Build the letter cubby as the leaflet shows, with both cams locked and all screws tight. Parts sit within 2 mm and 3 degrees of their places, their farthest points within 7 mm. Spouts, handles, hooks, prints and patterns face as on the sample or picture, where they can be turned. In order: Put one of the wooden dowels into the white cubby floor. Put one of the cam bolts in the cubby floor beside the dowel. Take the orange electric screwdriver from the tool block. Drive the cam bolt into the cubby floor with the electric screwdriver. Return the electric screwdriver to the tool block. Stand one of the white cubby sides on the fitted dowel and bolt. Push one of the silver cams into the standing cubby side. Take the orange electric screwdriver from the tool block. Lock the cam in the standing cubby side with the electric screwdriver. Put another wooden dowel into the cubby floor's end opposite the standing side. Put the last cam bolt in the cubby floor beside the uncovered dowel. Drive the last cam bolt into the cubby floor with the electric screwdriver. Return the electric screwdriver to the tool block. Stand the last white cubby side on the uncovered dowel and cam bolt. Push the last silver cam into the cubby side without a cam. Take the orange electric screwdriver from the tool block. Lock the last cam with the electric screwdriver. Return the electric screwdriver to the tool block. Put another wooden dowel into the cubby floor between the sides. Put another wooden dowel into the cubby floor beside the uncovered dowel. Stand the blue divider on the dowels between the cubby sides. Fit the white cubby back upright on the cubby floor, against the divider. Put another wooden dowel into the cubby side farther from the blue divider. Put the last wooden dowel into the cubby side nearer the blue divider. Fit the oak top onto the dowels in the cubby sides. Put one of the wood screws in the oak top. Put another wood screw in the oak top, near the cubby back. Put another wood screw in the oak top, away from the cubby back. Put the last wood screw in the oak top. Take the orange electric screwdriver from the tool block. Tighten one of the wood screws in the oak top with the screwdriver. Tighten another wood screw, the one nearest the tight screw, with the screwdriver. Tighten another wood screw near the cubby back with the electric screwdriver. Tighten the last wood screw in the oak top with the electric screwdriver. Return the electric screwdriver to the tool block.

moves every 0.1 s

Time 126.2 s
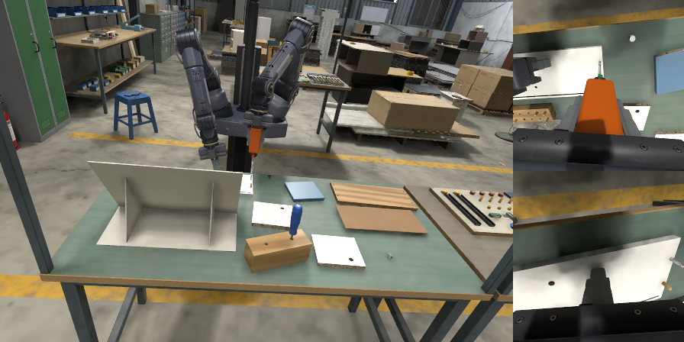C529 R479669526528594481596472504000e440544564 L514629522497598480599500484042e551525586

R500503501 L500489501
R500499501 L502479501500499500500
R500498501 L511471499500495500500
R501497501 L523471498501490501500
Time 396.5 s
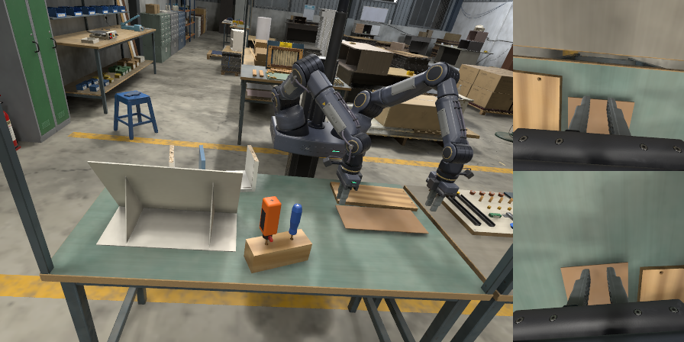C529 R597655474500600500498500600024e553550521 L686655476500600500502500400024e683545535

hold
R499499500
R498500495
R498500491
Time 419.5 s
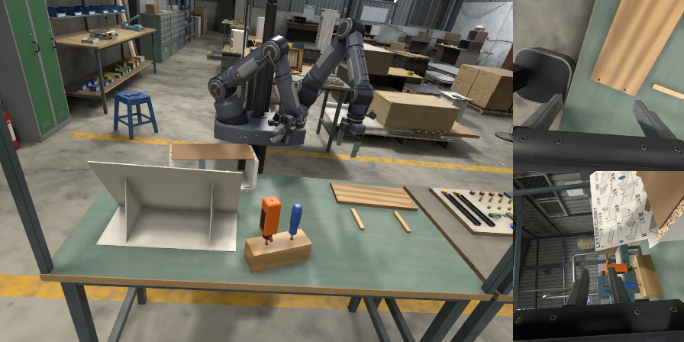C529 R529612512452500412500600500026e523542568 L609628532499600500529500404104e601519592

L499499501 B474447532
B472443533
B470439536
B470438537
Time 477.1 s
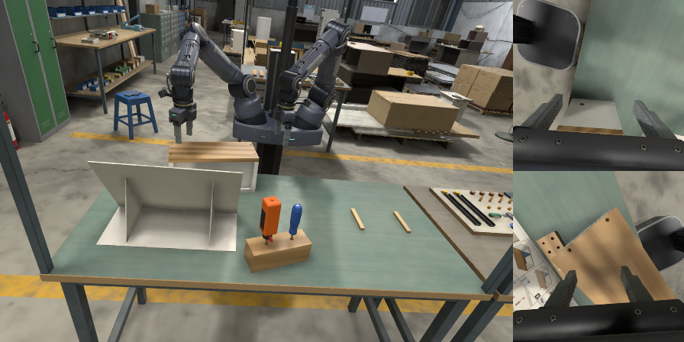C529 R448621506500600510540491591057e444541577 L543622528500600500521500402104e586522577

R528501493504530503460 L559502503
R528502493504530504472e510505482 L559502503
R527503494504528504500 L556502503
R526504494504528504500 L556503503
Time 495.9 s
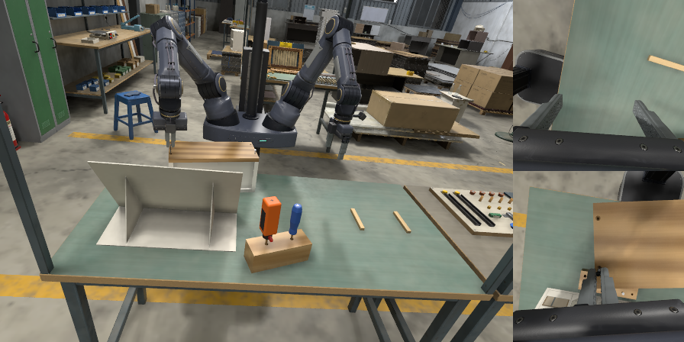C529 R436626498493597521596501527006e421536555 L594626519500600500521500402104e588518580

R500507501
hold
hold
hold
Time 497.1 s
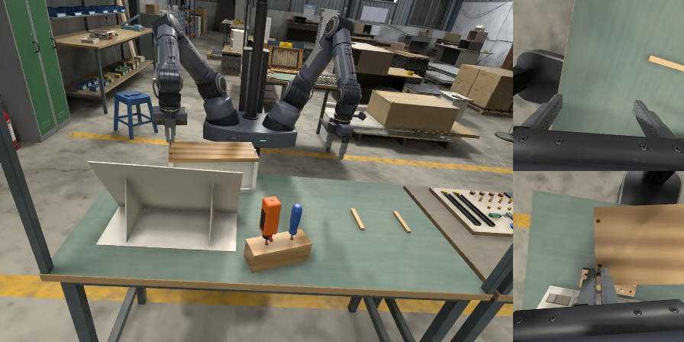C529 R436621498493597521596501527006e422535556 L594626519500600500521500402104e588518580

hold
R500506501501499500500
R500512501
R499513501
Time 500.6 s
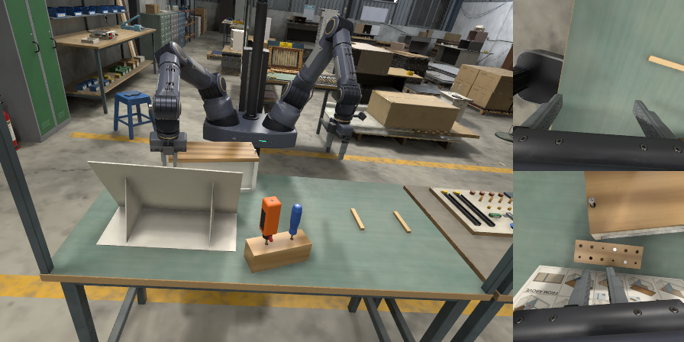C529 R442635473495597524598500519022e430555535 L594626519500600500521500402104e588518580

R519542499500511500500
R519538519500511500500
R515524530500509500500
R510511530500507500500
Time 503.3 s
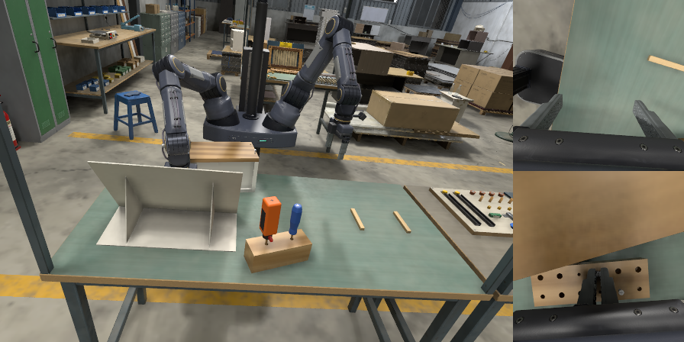C529 R449665483500596527600500501006e429565530 L594626519500600500521500402104e588518580

R500474500
R501469497
R503470493
R511468485
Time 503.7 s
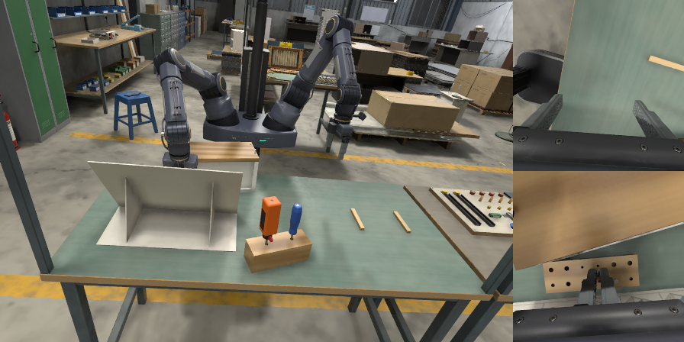C529 R450653481500596527600500501006e430560532 L594626519500600500521500402104e588518580

R522464481
R532462491
R539461505
R541463517499500500500
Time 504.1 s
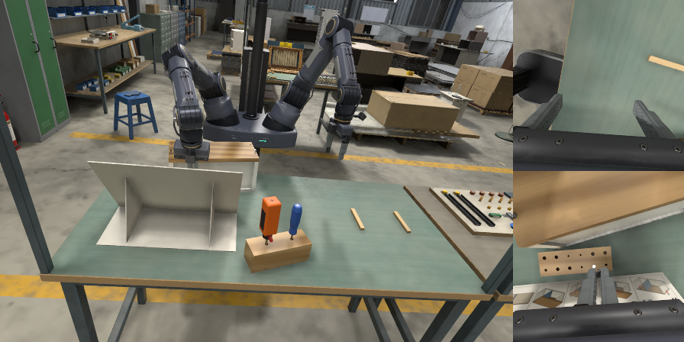C529 R463638478500596527600500501006e438554532 L594627519500600500521500402104e588518580

R541466524e509476512
R540470528
R539472531
R540473534
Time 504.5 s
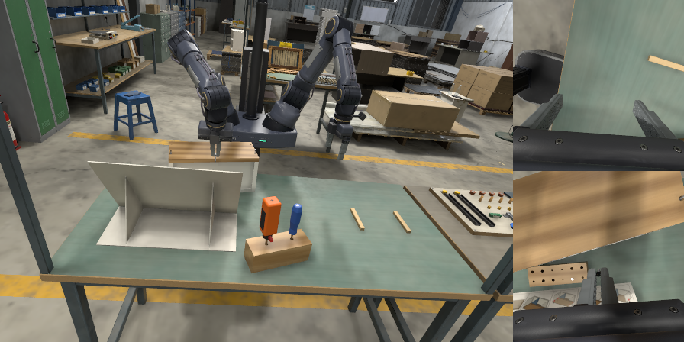C529 R480624489500597526600500501006e442543539 L594626519500600500521500402104e588518580

R538476536
R537478539
R535481541
R534484544500499500500
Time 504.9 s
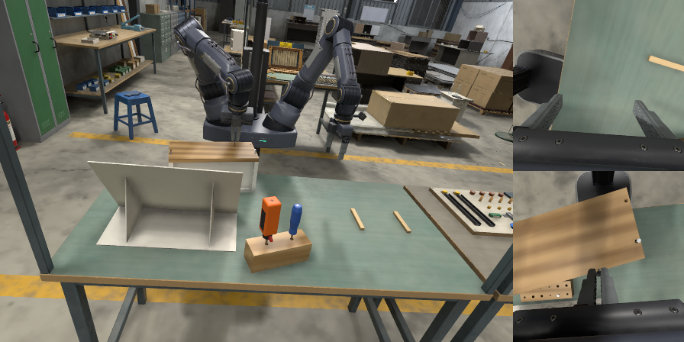C529 R498614508500597526600500501006e446532548 L594626519500600500521500402104e588518580

R532487546e506485514
R528493550500500500500e504486514
R524499551e504488514
R515507545
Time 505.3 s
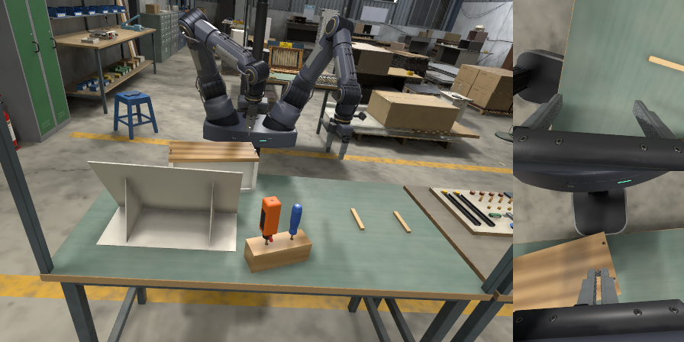C529 R509612530499597525600500502006e448526554 L594627519500600500521500402104e588518579

R508514535
R503520520
R500522507
R499514501
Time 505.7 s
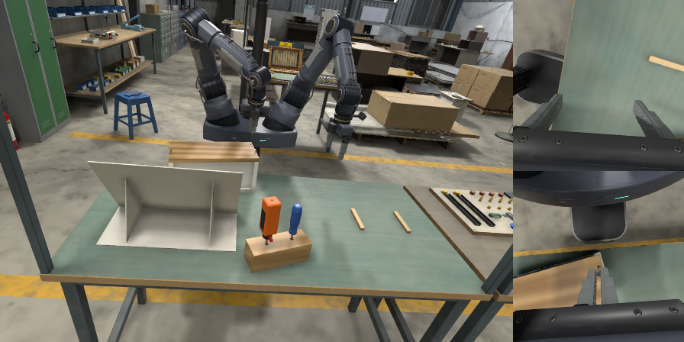C529 R510619537499597525600500502006e449526553 L594626519500600500521500402104e588518579

hold
hold
hold
R499506500497500501500
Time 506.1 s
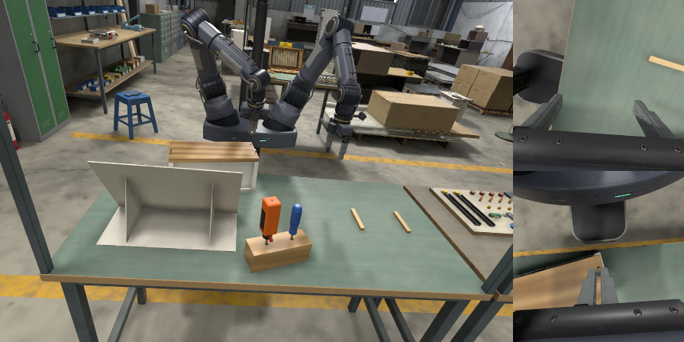C529 R510621537499597526600500502006e449527553 L594626519500600500521500402104e588518580

R499512500495500502500
R499513501
R500510501
R499508501
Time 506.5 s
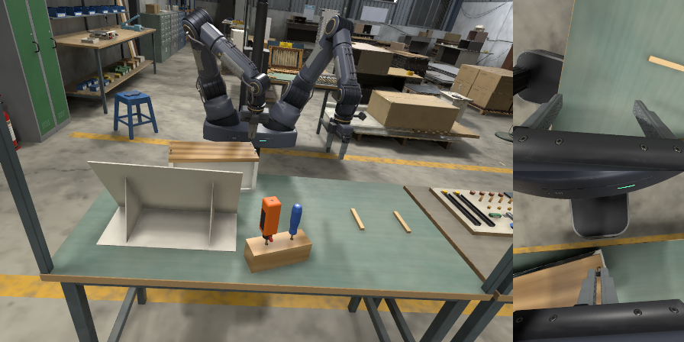C529 R510626536498598521600502502006e451527552 L594626519500600500521500402104e588518580

R499506501
R499503501
hold
hold
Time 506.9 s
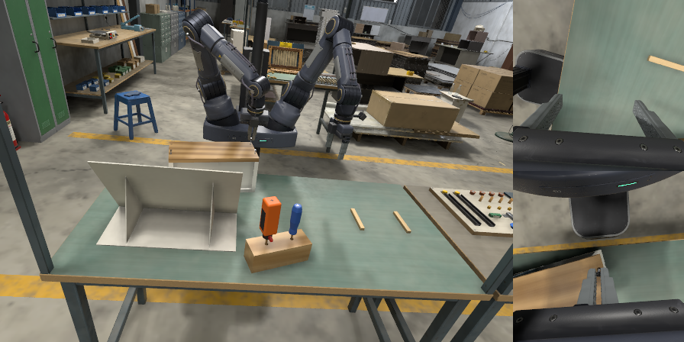C529 R510628536498598521600502502006e451528551 L594626519500600500521500402104e588518580

R500503501
R500507501
R499509501
R499507501
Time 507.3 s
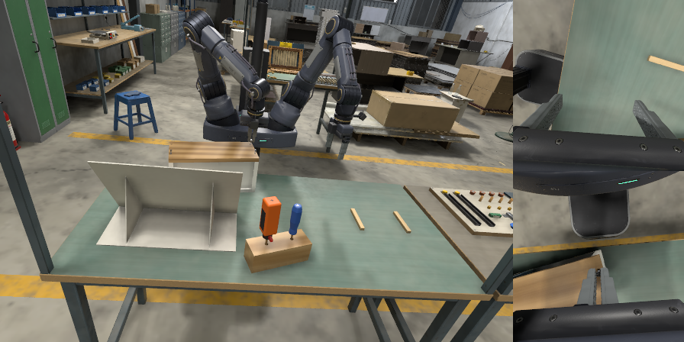C529 R510631536498598521600502502006e452529550 L594627519500600500521500402104e588518580

R499504501
hold
hold
R499501501
R499500501499500500510
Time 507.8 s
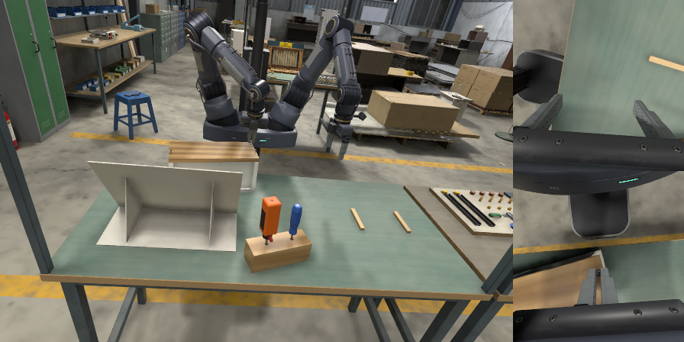C529 R510631536498598521600502502006e452529550 L594627519500600500521500402104e588518579

hold
hold
hold
hold
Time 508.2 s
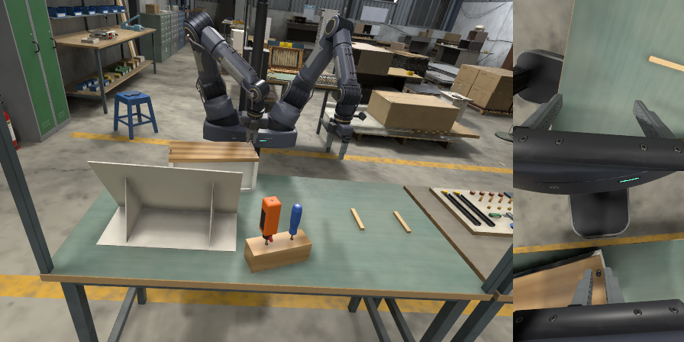C529 R510631536498598521600502502016e452529550 L594626519500600500521500402104e588518580

R500499501
R500497501
R498487500
R495476496500500500506
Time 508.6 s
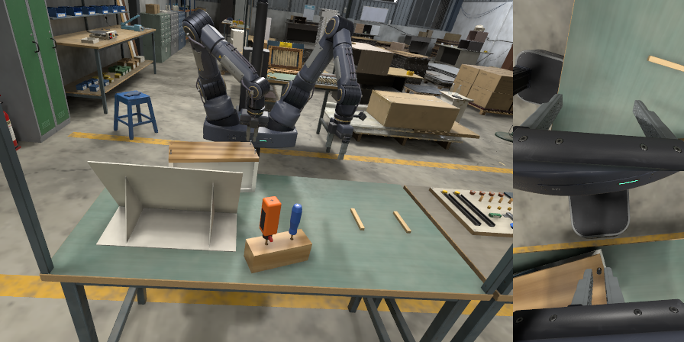C529 R510627536498598521600502502022e452528551 L595626519500600500521500402104e588518580

R485471485
R474472474501500500500
R466479465
R461486460501500500500e481507497
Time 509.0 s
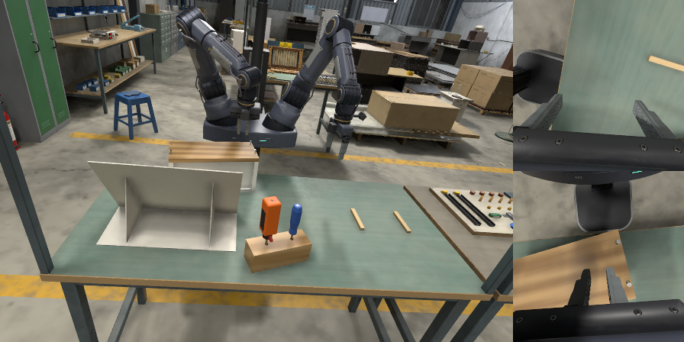C529 R499617523498598522600502502022e445526555 L594626519500600500521500402104e588518580

R461494459501500500500
R460500458501500500500
R461506460
R461512460501500500500
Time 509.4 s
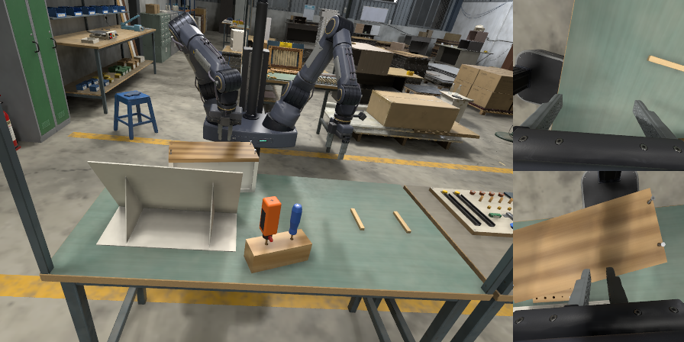C529 R482618504498597523600501502022e439532550 L594626519500600500521500402104e588518580

R462518461
R464524462
R466530464500500500500
R468535467500500499500
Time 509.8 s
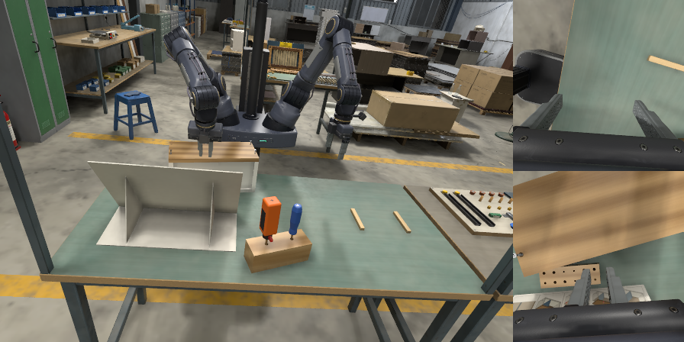C529 R467629488499597525600500502022e437542541 L594626519500600500521500402104e588518580

R472540470500500499500
R476543474500500500500e496539477
R482539481
R488531487500500500500
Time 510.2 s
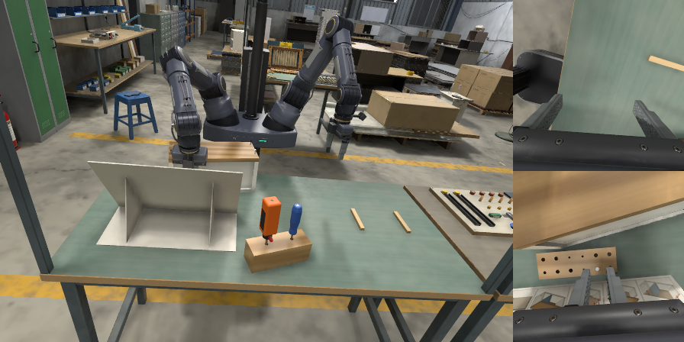C529 R458647477500597526600500502022e435558531 L594626519500600500521500402104e588518580

R494517494
hold
hold
hold
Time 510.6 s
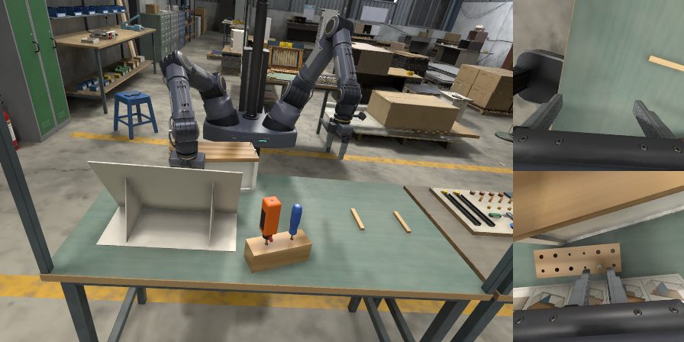C529 R457650476500597526600500502022e435561529 L594626519500600500521500402104e588518580

hold
hold
R501509501
R501519501
R500524501
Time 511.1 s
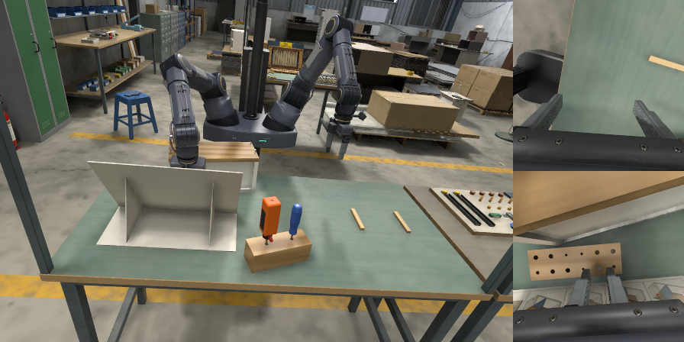C529 R457655476500597526600500502022e436564528 L594626519500600500521500402104e588518580

R500522500
R500519501
R500515501499500500500
R500511501
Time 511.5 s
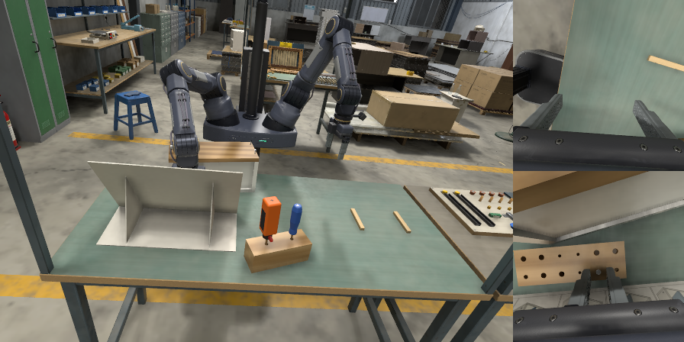C529 R457663476500597526600500502022e436568527 L594626519500600500521500402104e588518580

R500509501
R500505501
hold
hold
R499499501500500500478
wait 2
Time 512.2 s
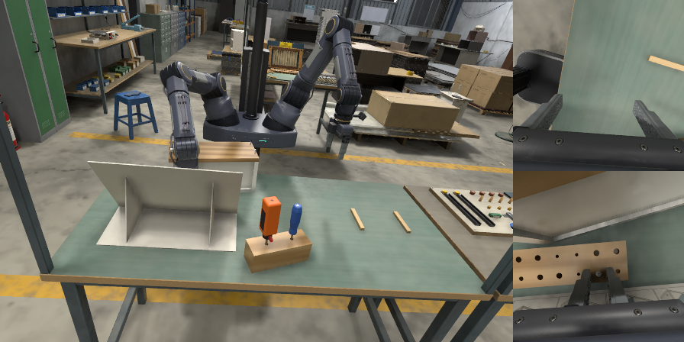C529 R457665476500597526600500502022e436570526 L594626519500600500521500402104e588518580

hold
hold
hold
hold
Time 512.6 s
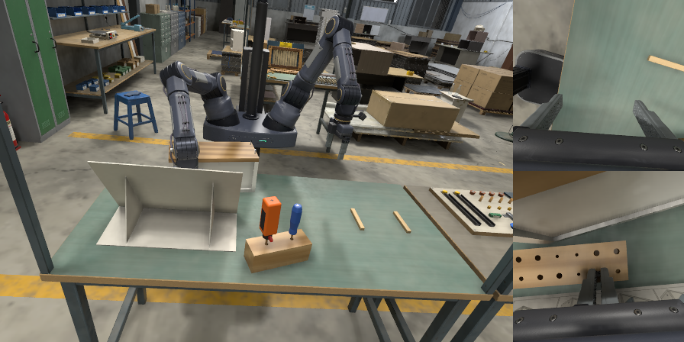C529 R457665476500597526600500502006e436570526 L594626519500600500521500402104e588518580

hold
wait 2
R500486501
R500472501
R500465501500499500500
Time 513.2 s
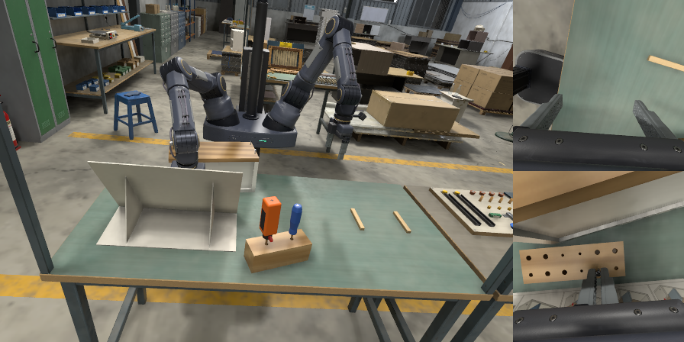C529 R457658476500597525600500502006e436566527 L594626519500600500521500402104e588518580

R500462502500498500500
R497454507500495500500e495476512
R493446512500493500500
R488445520500492500500
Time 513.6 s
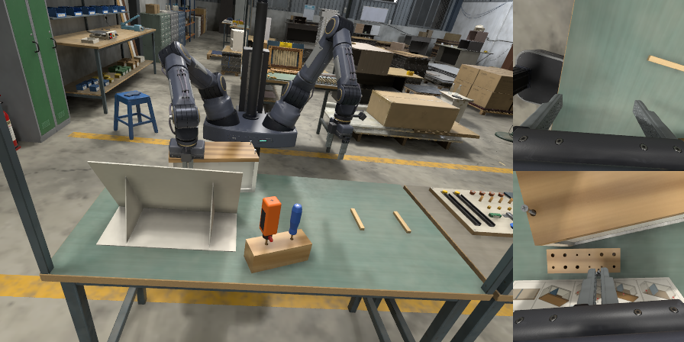C529 R455637479497597525600500510006e434554533 L594626519500600500521500402104e588518580

R486448527501492500500
R482451533501492500500
R479457537501492500500
R476463543501492500500
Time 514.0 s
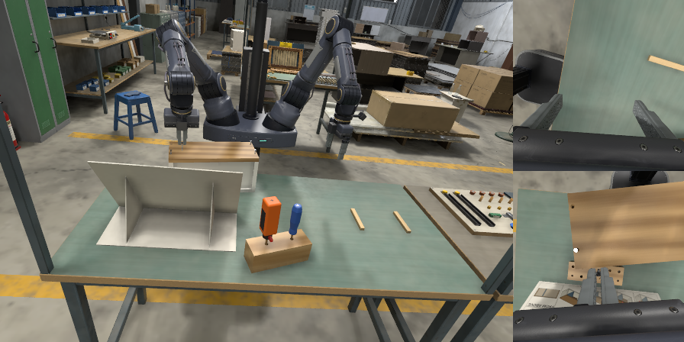C529 R446617493494597525598500522006e428538548 L594626519500600500521500402104e588518580

R474470546501493500500
R473478550500496500500
R473488550
R477505542
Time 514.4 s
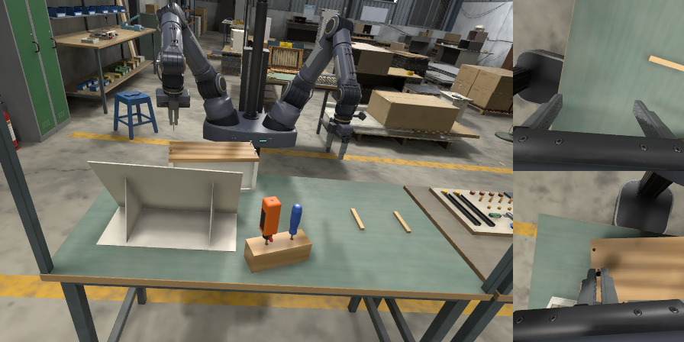C529 R434609514493597524596500527006e423526569 L594626519500600500521500402104e588518579

R484521529501500500500e492497517
R491528516
R497526506
R500515501
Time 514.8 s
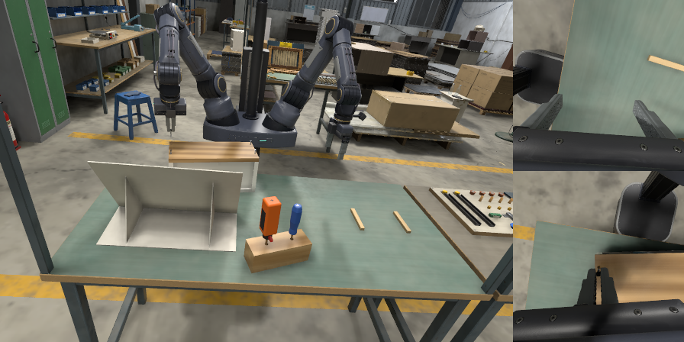C529 R431620519493597525596500527006e421526572 L594626519500600500521500402104e588518579

hold
hold
hold
R500506501500500499500
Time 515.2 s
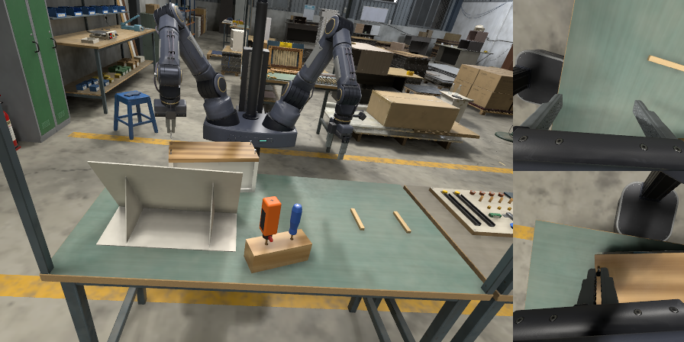C529 R431621519493597525596500527006e420526572 L594626519500600500521500402104e588518579

R500513500
R500514501
R500510501
R500508501
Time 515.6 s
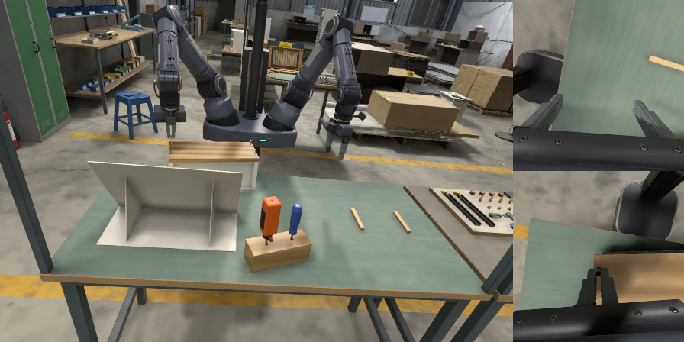C529 R431626519494597525596499527006e419528569 L594626519500600500521500402104e588518579

R500506501
R500503501
hold
hold
R500503501
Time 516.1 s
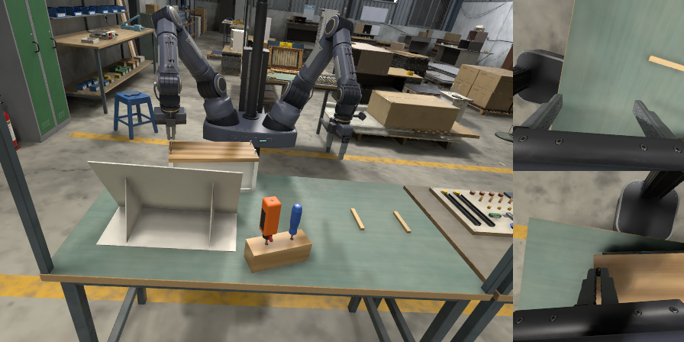C529 R431628519494597525596499527006e419528569 L594626519500600500521500402104e588518579

R500507501
R500508501
R500507501
R500504501
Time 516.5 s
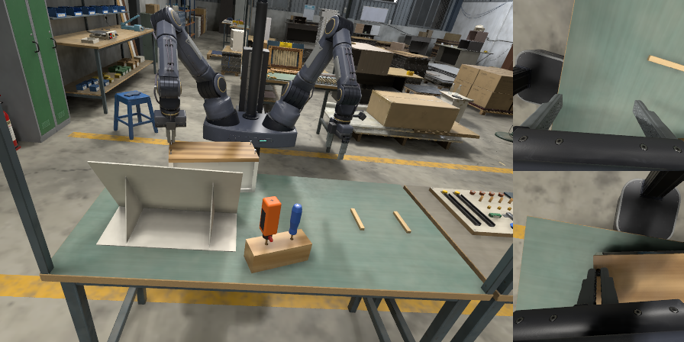C529 R431631519494597525596499527006e419530567 L594626519500600500521500402104e588518579

hold
hold
hold
R500500501499500500510
R500499501
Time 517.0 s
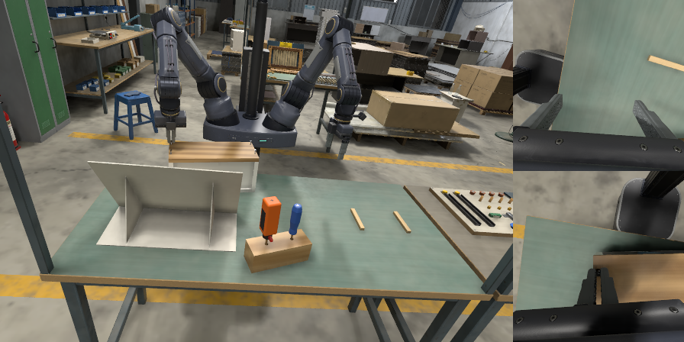C529 R431631519494597525596499527006e419530567 L594626519500600500521500402104e588518579

hold
hold
hold
hold
R500498501
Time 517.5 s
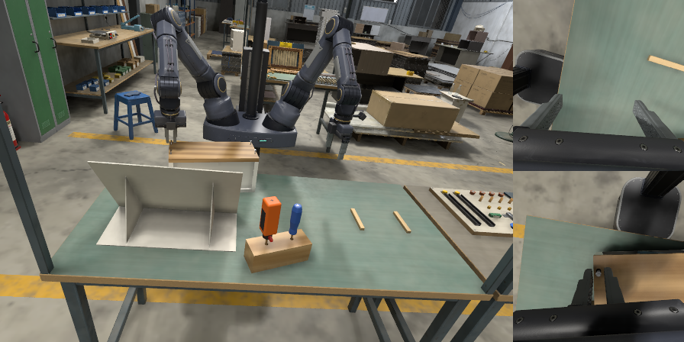C529 R431631519494597524596499527016e419529567 L594626519500600500521500402104e588518579

R500488500499499499500
R502477497498499499540
R505469485494499498540
R508467471490498497534
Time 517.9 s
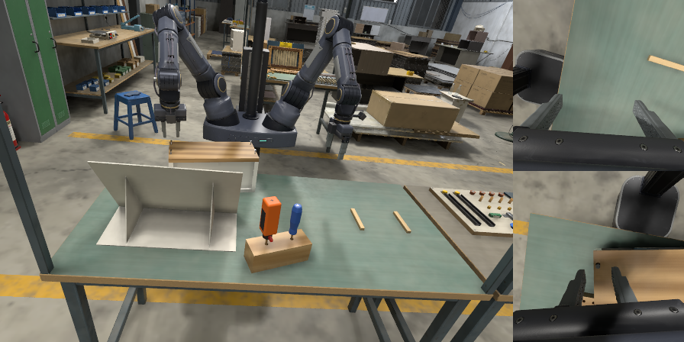C529 R433621514496598518596499529052e421526572 L594626519500600500521500402104e588518580

R511469458488498496500
R514474452488498496500
R514479449487498496500
R515482447487497496500
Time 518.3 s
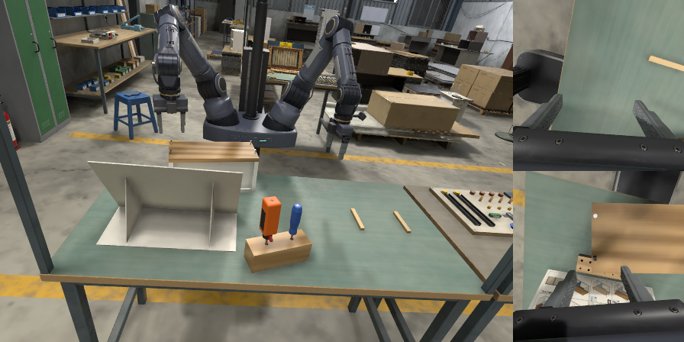C529 R438611496501600502595498532064e421528567 L594626519500600500521500402104e588518579

R515485446487497497500e500514477
R515488447487498497500
R512492455488499497500
R509495467491499498500
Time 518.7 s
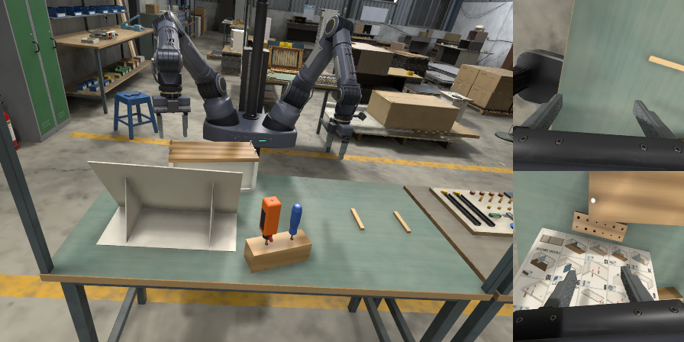C529 R445606473507599485594499535064e423533558 L594626519500600500521500402104e588518580

R505497482495499499500
R502499495
hold
hold
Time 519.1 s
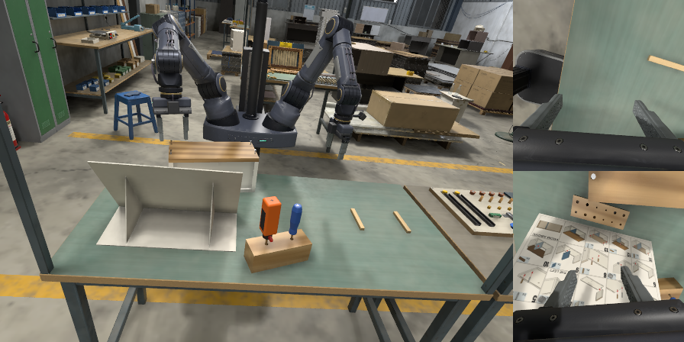C529 R446606469508598481593500536064e423535555 L594626519500600500521500402104e588518580

hold
hold
B501506500
R500499501 B503516500
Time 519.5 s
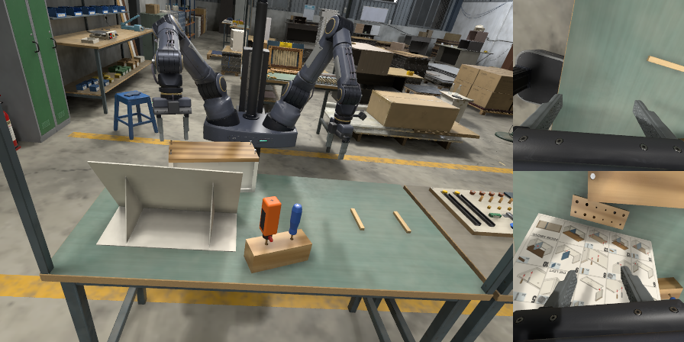C529 R447606468508598481593500536064e424535555 L595626519500600500521500402104e589518580

B506527499
B508537499
B510547500
B512554500
